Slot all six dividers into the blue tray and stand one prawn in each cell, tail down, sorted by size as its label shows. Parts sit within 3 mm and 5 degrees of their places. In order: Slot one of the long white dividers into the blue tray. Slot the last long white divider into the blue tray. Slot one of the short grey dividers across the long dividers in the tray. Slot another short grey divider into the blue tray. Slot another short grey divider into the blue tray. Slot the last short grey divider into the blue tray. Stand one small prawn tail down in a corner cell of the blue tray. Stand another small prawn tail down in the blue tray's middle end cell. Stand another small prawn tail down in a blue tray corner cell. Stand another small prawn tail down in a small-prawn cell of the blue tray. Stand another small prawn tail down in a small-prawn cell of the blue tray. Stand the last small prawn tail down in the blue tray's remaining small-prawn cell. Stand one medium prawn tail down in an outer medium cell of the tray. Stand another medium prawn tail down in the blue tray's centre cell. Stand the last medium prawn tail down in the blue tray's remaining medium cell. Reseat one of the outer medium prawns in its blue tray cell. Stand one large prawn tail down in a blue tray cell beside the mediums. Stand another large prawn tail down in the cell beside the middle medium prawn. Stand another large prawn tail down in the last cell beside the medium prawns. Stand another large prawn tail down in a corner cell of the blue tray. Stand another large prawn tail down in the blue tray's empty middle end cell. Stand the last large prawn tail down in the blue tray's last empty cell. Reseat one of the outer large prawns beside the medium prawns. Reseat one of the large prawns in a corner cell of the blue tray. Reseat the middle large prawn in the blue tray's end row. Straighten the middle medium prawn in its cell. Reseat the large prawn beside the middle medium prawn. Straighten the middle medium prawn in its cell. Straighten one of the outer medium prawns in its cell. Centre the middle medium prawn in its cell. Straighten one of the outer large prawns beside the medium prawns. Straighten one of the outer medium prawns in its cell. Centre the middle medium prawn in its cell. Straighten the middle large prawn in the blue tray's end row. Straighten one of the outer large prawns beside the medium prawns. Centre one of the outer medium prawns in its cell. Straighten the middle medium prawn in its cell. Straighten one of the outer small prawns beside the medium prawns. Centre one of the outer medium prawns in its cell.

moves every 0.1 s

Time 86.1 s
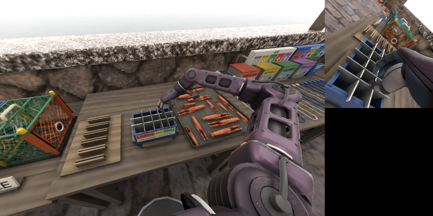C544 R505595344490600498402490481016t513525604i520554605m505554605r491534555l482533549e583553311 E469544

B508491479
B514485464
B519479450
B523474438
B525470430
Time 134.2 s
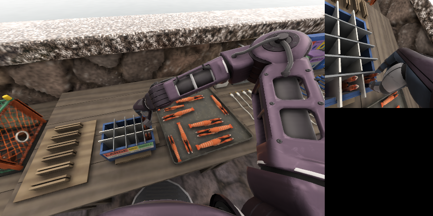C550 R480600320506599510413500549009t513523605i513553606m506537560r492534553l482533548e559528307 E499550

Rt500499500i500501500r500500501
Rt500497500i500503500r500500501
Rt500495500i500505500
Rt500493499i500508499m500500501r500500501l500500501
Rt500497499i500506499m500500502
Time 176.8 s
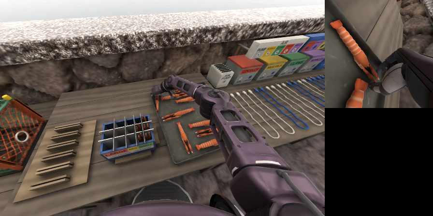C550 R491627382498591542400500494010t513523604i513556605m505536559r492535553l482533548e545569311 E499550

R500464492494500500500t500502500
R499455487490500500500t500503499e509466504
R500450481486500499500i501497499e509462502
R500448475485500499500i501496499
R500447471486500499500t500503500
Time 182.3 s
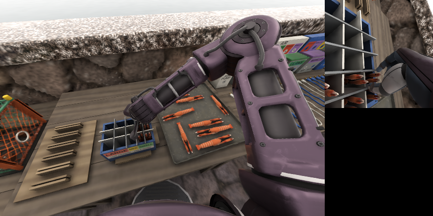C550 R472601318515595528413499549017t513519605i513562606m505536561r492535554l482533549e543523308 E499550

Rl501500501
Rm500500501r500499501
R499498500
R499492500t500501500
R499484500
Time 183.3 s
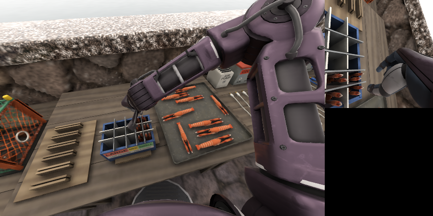C550 R473588320515595528413499549019t512517605i513561606m505536562r492534555l482533550e547514303 E499550

hold
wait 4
R499501500
hold
hold
hold
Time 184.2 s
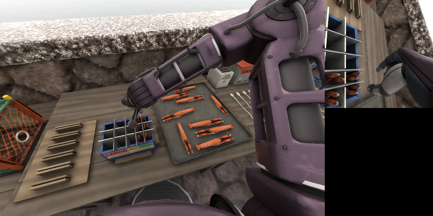C550 R473588321515595528413499549019t512517605i513561606m505536562r492534555l482533550e547514303 E499550

R508501501501505501500t500506500i500493500
R519503503501510503500e514502499
R537506508501519506500t500506500i500493500e529508500
R551508512501527509500t500505500e542514499
R561512515501532511500t500503499i500495499e549521498
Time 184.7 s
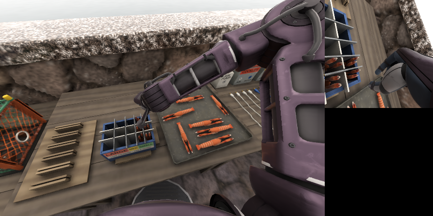C550 R486590324514596526427492567008t513524605i513554606m505536562r492534555l482533550e557517303 E499550

R564515515501534511500t500502500i500499500e551523495
R565516515501534511500e550526491
R565517515501534511500i500501500e549527487
R565517515501534511500e546526483
R565517516501534511500e543525479
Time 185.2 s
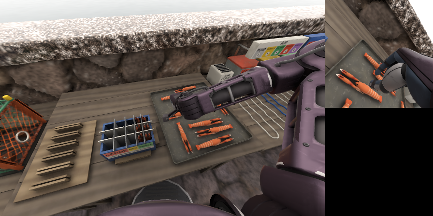C550 R518598331507598521478481596006t513526605i513552606m505536562r492534555l482533550e582530297 E499550

R564517515501534511500e541525476
R564516515501534511500e535523475
R565517515501535511500e532522474
R564517515501534511500e527519475
R564517515501534511500e523517476
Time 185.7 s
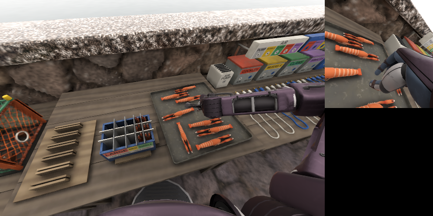C550 R550606339499598520539482590006t513526605i513552605m505536562r492534555l482533550e599541285 E499550

R565516515501534511500e519513478
R565517515501535511500
R563516514501534510500
R558515513501531510500
R551513512501527509500e503506496
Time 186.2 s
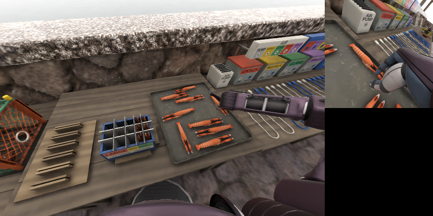C550 R582615347493597523584493553006t513526605i513552605m505536562r492534555l483533550e606547276 E499550

R541509510501522507500
R530507507501517505500
R517504504501510502500
hold
hold
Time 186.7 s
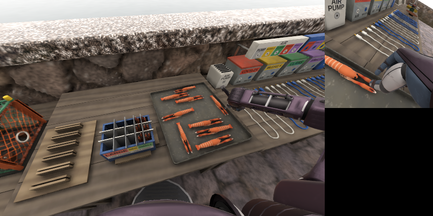C550 R596619350492596526595500531006t513526605i513552605m505536562r492534555l482533550e606549276 E499550

hold
hold
hold
R498498500
hold
hold
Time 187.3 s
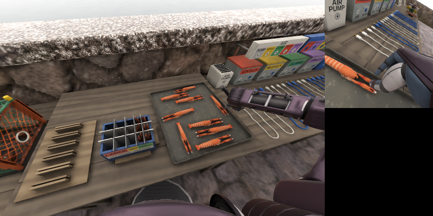C550 R595618350492596526595500531006t513526605i513552605m505536562r492534555l482533550e606549276 E499550

hold
R496505500
R493512501500501501500
R490518501
R490520501500501500500
R494518500
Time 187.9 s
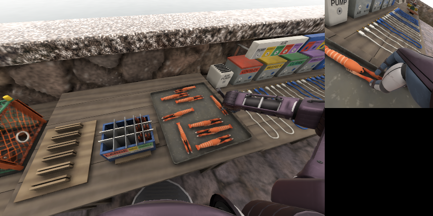C550 R592625351491596526595500530006t513526605i513552605m505536562r492534555l482533550e604552280 E499550

R496513500500501500500
R496507498500505500500
R492502498500508500500
R490500497500510500500e492499511
R490498497500510500500e491497512
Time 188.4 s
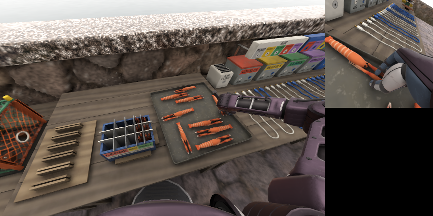C550 R590628350494596527598500521006t513526605i513552605m505536562r492534555l482533550e601553284 E499550

R494494498500507500500e495496506
R498490499t500495500i500506500
R504489499t500490500i500510500
R507490498
R509493498
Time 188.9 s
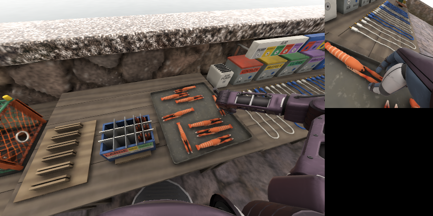C550 R590625350495596527599501515018t513518605i513561605m505536562r492534555l482533550e601551284 E499550

R508494498
R505496499
hold
hold
hold
R498501499500503499500
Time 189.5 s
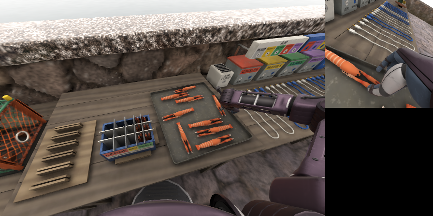C550 R592623349495596527599501515020t513516605i513562605m505536562r492534555l483533550e602551282 E499550

R497503498500505499500
R496509498500505500500
R497513498500504500500
R498514498
R499511499
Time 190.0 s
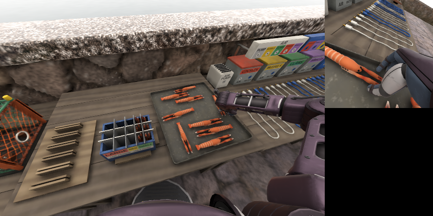C550 R591628349498596527600500508020t513516605i513562605m505536562r492534555l482533550e600553285 E499550

R499506499
hold
hold
Rt500506500i500495500
hold
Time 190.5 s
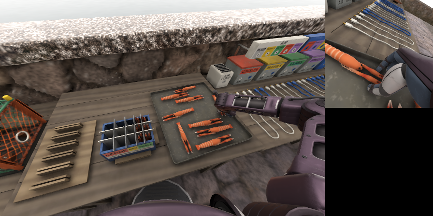C550 R591629349498596527600500508017t513519605i513560606m505536562r492534555l482533550e600554285 E499550

Rt500506500i500495500
Rt500505500i500494500
Rt500504499i500496499
Rt500505498i500495498m500500498r500500498l500500499
Rt500508498i500493498m500500497l500500498
Rt500507499r500500497
Ri501494499m500500498l500500498
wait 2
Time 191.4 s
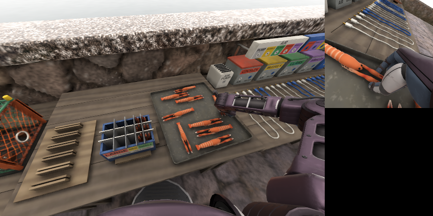C550 R591629349498596527600500508013t513522605i513557605m505537559r492534552l482533547e600554285 E499550

R499492500m500500499r499501499l500501499
R499483500
R499471501e504486494
R499462502e504481494
R499453505e502473495
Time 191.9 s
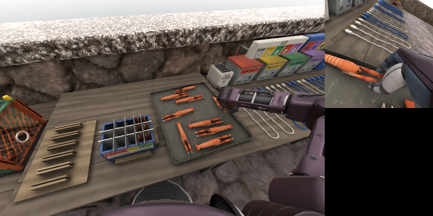C550 R591620349498596527600500508013t512522605i513557605m506537558r491534551l482534546e601549283 E499550

R498449507e498466497
R498445511e493461500
R497444513e490461501
R494441510500497500500e490460497
R488442503500492499500e493462490
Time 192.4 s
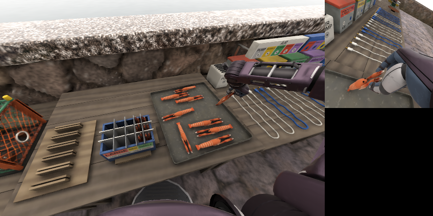C550 R590593355497596527600500509013t512522605i513557605m506537558r491534551l482534546e598531283 E499550

R474453492499481498500e501472483
R462468482499471497500e508483479
R454479477498465497500e511491478
R453483476498463496500e510494480
R452484477498463496500e509496483
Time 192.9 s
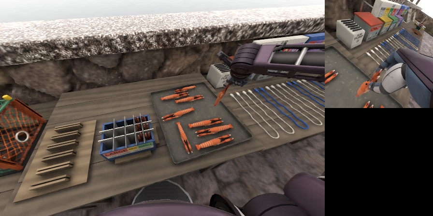C550 R573577347490597522584496553013t512522605i513557605m506537558r491534551l482534546e600521274 E499550

R452484478499463497500e506496486
R451484478499463497500
R452484478498463497500
R451484478498463497500
R451484478498463497500e502500498
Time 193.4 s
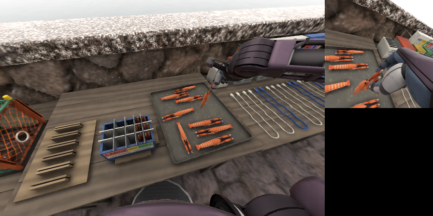C550 R550569336486598512537494593013t512522605i513557605m506537558r491534551l482534546e602519269 E499550

R451484477498463497500
R451484478498463497500
R451483478499463498500
R451484478499463498500
R451484478498463497500
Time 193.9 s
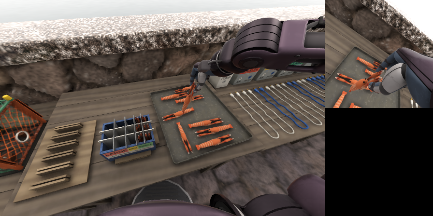C550 R526561325488599501475496597013t512522605i513557605m506537558r491534551l482534546e599515271 E499550

R450485478498463497500e481487516
R450488478499464498500e479489518
R449491477500463499500e477493522
R450494477501463499500
R451497478502463499500
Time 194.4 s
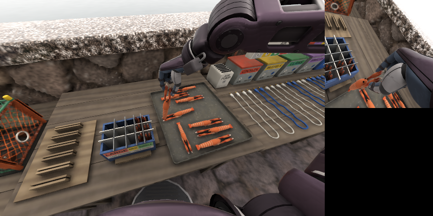C550 R503556313495600495423499563013t512522605i513557605m506537558r491534551l482534546e587510281 E499550

R451499478502463500500
R450500477502463500500
R450500476502464500500e460507531
R452500477502465500500e456508529
R457500479502468500500
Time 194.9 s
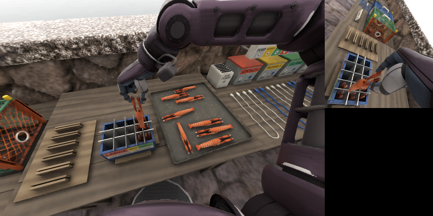C550 R479556302499600497400499506013t512522605i513557605m506537558r491534551l482534546e569513296 E499550

R463500482502472500500
R473500486502480500500
R483500491501487500500
R492499495
R497499498500498500500
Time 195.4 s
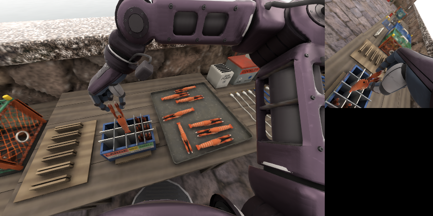C550 R468556297500600499403500475013t512522605i513557605m506537558r491534551l482534546e556517303 E499550

hold
hold
hold
hold
R500501499
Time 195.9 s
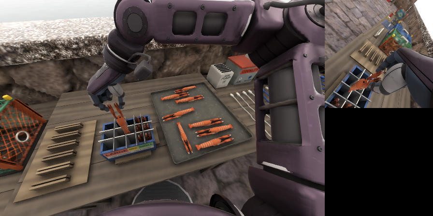C550 R468556297500600499403500475013t512522605i513557605m506537558r491534551l482534546e555517303 E499550

hold
hold
hold
R499505499
R500511500498500500500
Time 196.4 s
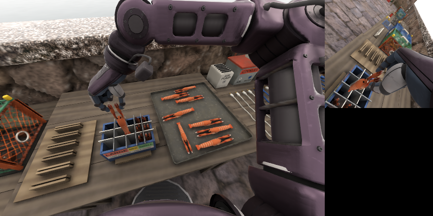C550 R468556297500600499403500475013t512522605i513557605m506537558r491534551l482534546e556517303 E499550

R501520500497500500500
R501526501496500500500e502512505
R500524500497500499500e501512505
R500517499e500508503
R499508499e500504502
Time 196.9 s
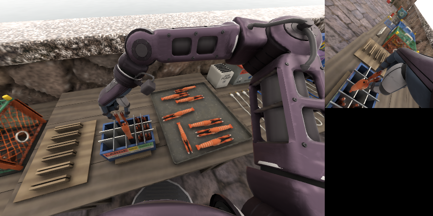C550 R469567297501600494403499475013t512522605i513557605m506537558r491534551l482534546e556523306 E499550

Re501500500
hold
hold
hold
R499506499
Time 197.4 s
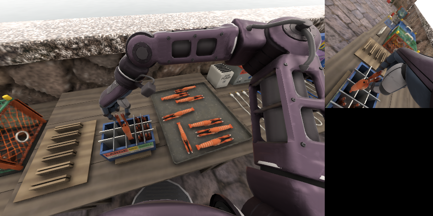C550 R469567297501600494403499475013t512522605i513557605m506537558r491534551l482534546e556523306 E499550

R499514499
R499525499
R499533499501500501500
R499538499e499514505
R499539499e497514505
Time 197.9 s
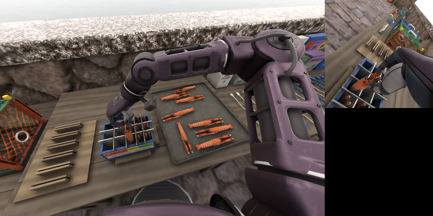C550 R468580297500600495403499475013t512522605i513557605m506537558r491534551l482534546e556529308 E499550

R499537499501500500500e496514505
R499533498e496515505
R499524499e497510503
R499515499
hold
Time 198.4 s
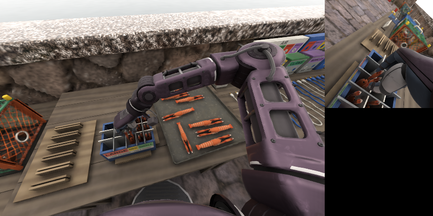C550 R468594297500600496403499475013t512522605i513557605m506537558r491534551l482534546e555534310 E499550

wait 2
R499501500
Rt501505499i500496499
Rt500502500i500498500
R500500500t500499500i500501500
Rt500497500i500503500
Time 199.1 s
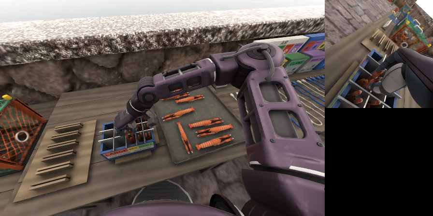C550 R468594297500600496403499475014t512520605i512559606m506537558r491534551l482534546e555535310 E499550

Rt500495500i500505500
Rt500493500i500506500m500500502r500500502l500500501
Rt500496500i500503500m500500503r500499502l500499502
Rm500500504r500499503l501499502
Rr500500502l501499502
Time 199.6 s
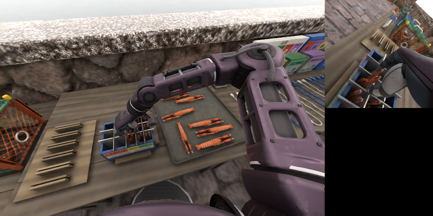C550 R468594297500600496403499475023t512515605i512564606m506536561r491533554l482533548e555535310 E499550

hold
R499498499r500500501l500500501
R499492499r500500501l500500501
R499485499
R498475501
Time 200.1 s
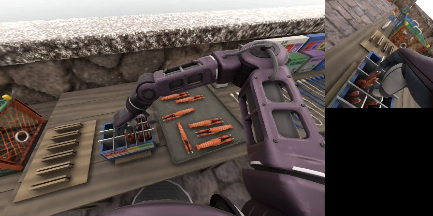C550 R468591297500600496403499475023t512515605i512564606m505536562r492534555l482532550e555533309 E499550

R498469503
R498471505
R498479505e500490497
R498489503
R498496501
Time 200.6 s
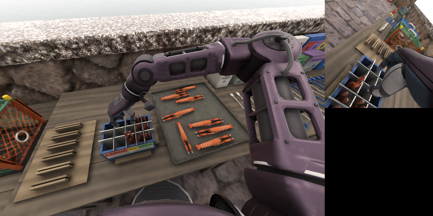C550 R468580299500600496403499475023t512515605i512564606m505536562r492534555l482532550e556529308 E499550

hold
hold
hold
R506501498t500502500i500498500
R515501498
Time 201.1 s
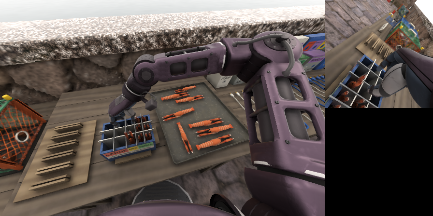C550 R469580299500600496403499475022t512515605i512563606m506536562r492534555l482532550e556529308 E499550

R531502497501500500500
R545504496
R555509495501499500500e553511482
R558514495e556515477
R557520496501499499500e554518473
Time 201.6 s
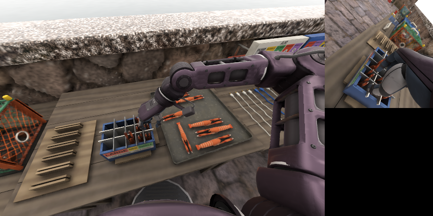C550 R493585298499600498403498474020t512516605i512562606m506536562r492534555l482532550e578533301 E499550

R555526496e551523470
R551534496501499499500e545525469
R546539496
R543543496
R542543497501500499500
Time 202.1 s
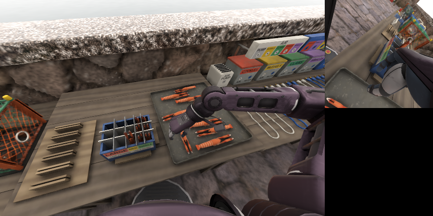C550 R518603296499600499404499473020t512516605i512562606m506536562r492534555l482532550e599546286 E499550

R540542497
R535538497
R526529498
R517518499
R508508500501500500500
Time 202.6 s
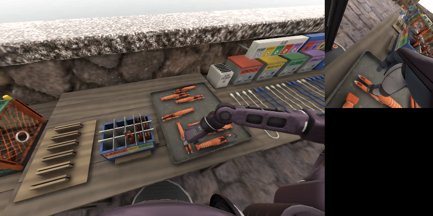C550 R532618295500600499404500473020t512516605i512562606m506536562r492534555l482532550e608555273 E499550

hold
R499500499
hold
hold
R499506500
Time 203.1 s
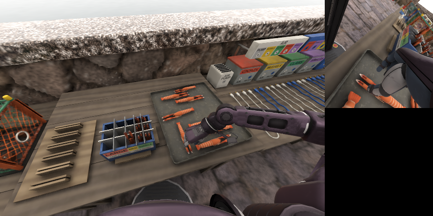C550 R532618295499600500404499473020t512516605i512562606m506536562r492534555l482532550e608555272 E499550

R499514500e496503505
R499521499500499499500
R499523500
R499520500
R499516499
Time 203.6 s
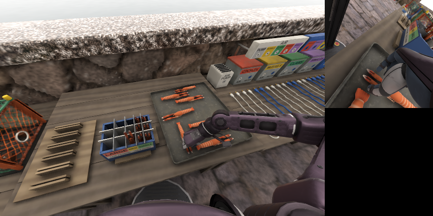C550 R532628295500600500404500472020t512516605i512562606m506536562r492534555l482532550e607558275 E499550

R499509499
hold
hold
Rt500506500i500494500
hold
